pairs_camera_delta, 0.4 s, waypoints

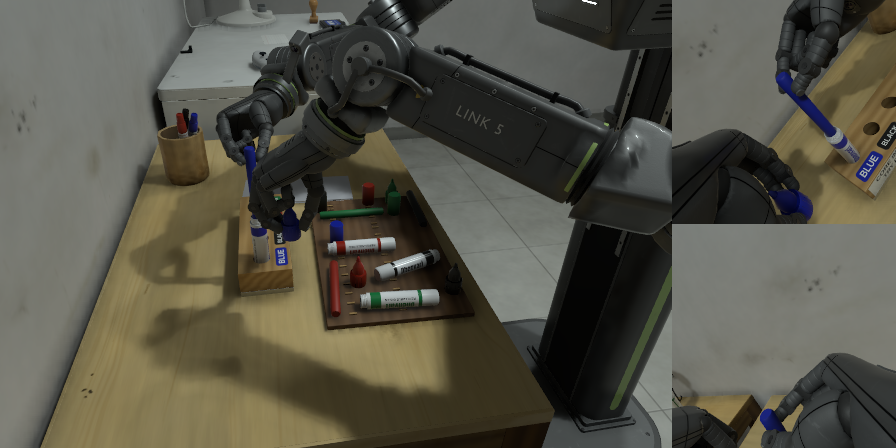R -106 -82 605, 25 79 -55, -96 16 -21, 2, tips 14 29 104, 14 50 105, 6 38 53, -9 36 47, -18 35 42. L -52 -3 564, 2 84 53, 99 4 -9, 15, tips 12 -24 104, 20 -52 105, 5 -52 105, -8 -36 47, -18 -35 43. Base. Camera 1195, -1 -84 -54

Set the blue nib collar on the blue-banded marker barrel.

R: position x=+1 y=+18 z=+11 grip=-2 thumb thumb_x=+1 thumb_y=+9 thumb_z=-3 index index_x=+1 index_y=-9 index_z=-3 ring ring_x=+0 ring_y=+0 ring_z=+0 little little_x=+1 little_y=-1 little_z=+1 | L: position x=+0 y=+0 z=+0 grip=-15 thumb thumb_x=+1 thumb_y=-11 thumb_z=-3 index index_x=-1 index_y=+6 index_z=-2 middle middle_x=+1 middle_y=+5 middle_z=-2 ring ring_x=+0 ring_y=+1 ring_z=+0 little little_x=+1 little_y=+1 little_z=+1 | base forward=+0 left=+0 turn_left=+0.0
